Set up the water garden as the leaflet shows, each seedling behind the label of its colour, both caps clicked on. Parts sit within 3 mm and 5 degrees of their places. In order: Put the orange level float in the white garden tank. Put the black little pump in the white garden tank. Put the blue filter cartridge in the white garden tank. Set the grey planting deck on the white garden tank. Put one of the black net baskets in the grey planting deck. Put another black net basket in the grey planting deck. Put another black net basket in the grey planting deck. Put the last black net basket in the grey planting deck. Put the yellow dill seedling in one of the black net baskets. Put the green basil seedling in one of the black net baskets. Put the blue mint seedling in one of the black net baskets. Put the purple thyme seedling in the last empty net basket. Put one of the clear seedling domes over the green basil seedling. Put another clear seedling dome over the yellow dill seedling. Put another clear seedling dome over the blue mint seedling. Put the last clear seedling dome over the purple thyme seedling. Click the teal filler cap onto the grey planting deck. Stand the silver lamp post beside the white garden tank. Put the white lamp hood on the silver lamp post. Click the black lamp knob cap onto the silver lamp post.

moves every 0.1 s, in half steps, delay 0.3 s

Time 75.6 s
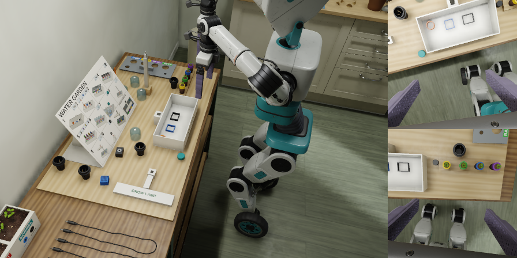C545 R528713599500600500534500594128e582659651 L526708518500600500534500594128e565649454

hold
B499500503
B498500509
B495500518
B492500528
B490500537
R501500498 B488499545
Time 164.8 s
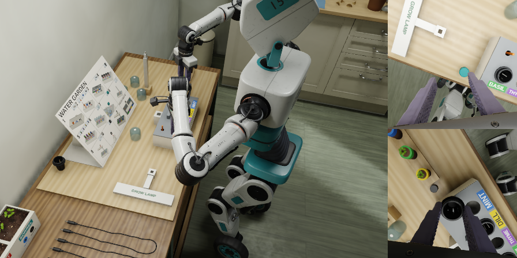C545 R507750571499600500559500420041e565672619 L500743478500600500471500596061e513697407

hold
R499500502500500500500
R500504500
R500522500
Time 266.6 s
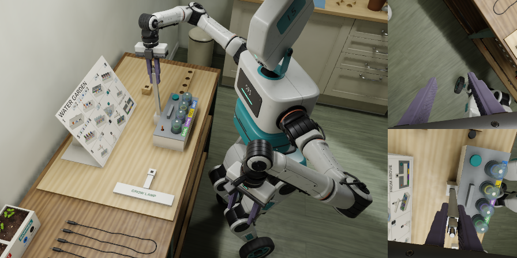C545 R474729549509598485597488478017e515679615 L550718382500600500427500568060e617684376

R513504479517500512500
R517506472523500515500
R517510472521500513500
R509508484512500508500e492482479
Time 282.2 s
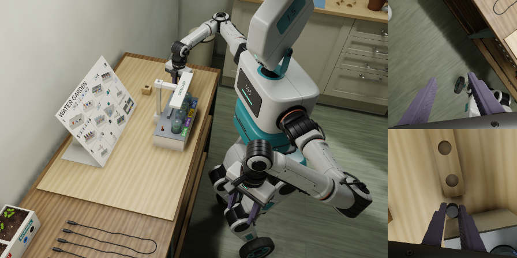C545 R499772586500600500583500444023e550702642 L550718382500600500427500568060e617684376

R475400432
R468406419501498502500e417442450
R465410416503496509500e424434442
R465410416505492518500
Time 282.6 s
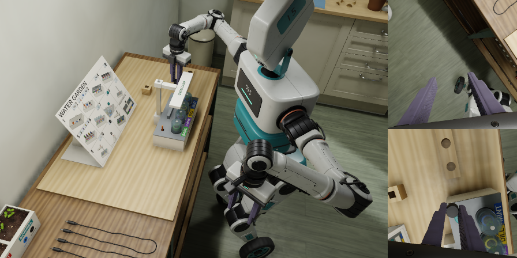C545 R496748577500600500583500444023e541697638 L550718382500600500427500568060e617684376

R463414414504490520500
R463420416504490522500
R463442420504492522500
R469468430503492518500
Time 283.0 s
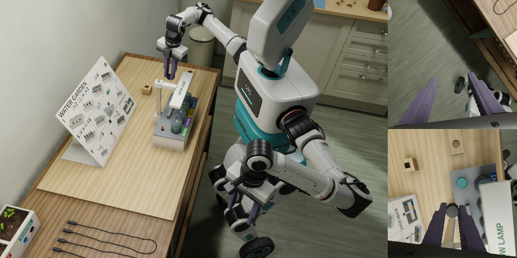C545 R488728559491600503585510447023e524684625 L550718382500600500427500568060e617684376

R481486459501496511500
hold
hold
hold
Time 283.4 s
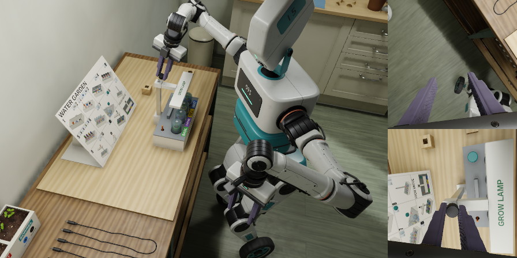C545 R481717543477597506585523453023e514673610 L550718382500600500427500568060e617684376

R495500503501498502500
R490502505
R493512504e503498503
R498520501
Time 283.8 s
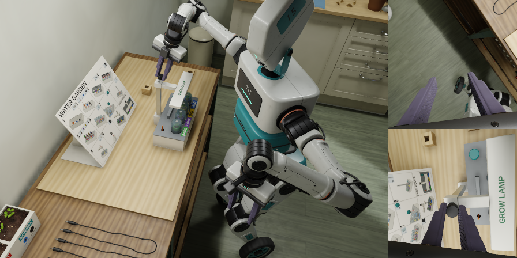C545 R481717542476597505585524453023e513673609 L550718382500600500427500568060e617684377

R496514501
R491506502
R489502503
R489502503501500498500
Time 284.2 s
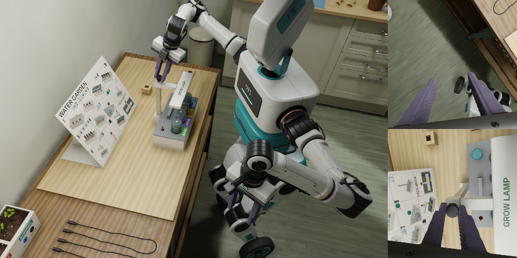C545 R479719543475597506585525454023e514673610 L550718382500600500427500568060e617684376

R493502502498500487500
R500504500494500473500
R502506501493500469500
R504506499494500471500
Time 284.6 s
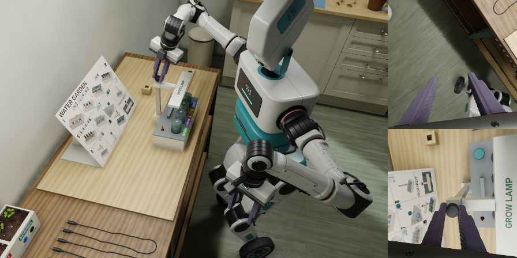C545 R478720543477597505586523454023e513673610 L550718382500600500427500568060e617684376

R502502499495500482500
hold
hold
R500506500501500502500
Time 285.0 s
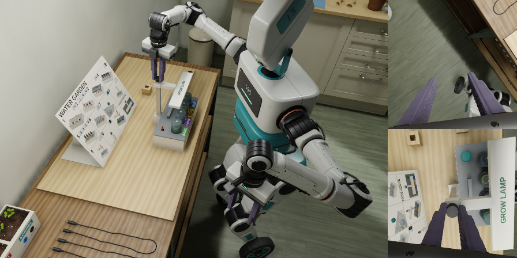C545 R478721543499600500588501453023e511675607 L550718382500600500427500568060e617684376

R500512500
R500516500502500501500
R499518502
R499524502
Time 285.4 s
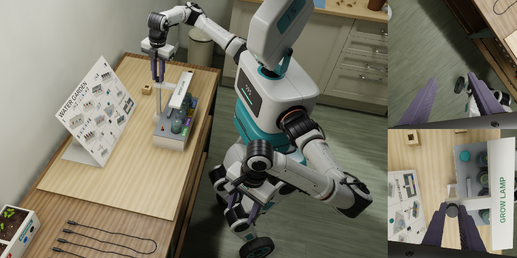C545 R478721543499600500588501453023e511676607 L550718382500600500427500568060e617684376

R499530502
R499530502
hold
hold
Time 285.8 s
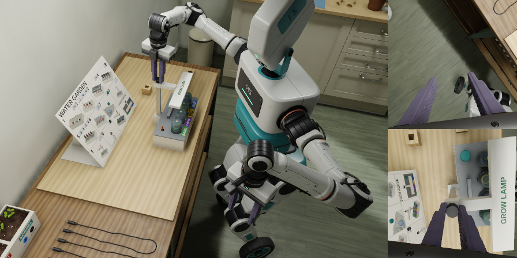C545 R478722543498600500588502453023e511676608 L550718382499600500427500568060e617684376

R499514504
R499502504501500496517
R499500502
hold
hold
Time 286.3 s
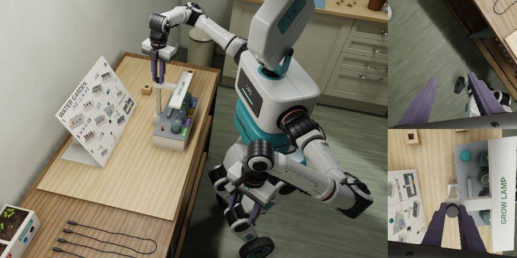C545 R478722543498600500588501453023e511676608 L550718382500600500427500568060e617684376

hold
hold
R500484500
R504464499500500500540e506474493
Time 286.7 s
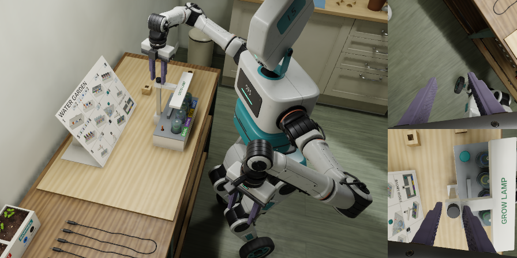C545 R478722543500600500588500453040e511676608 L550718382500600500427500568060e617684376

R535450494e520454498
R568440489e528450504
R590436485e534444504
R601436484e537444503
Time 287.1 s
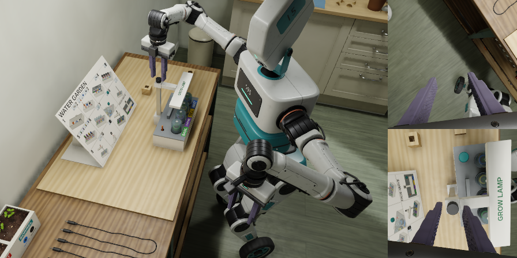C545 R479717543500600500588500453040e511674607 L550718382500600500427500568060e617684376

R605436486e532454499
R603438485e527460494
R589448487e524464490
R570460490501500498500
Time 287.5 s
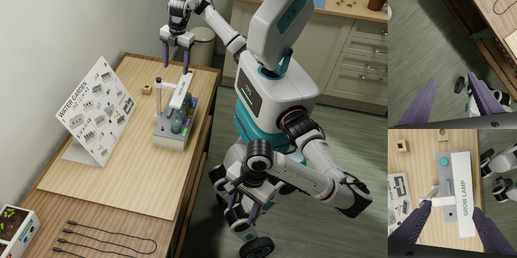C545 R500703540499600500588501453080e519662608 L550718382500600500427500568060e617684376

R539476495
hold
hold
hold
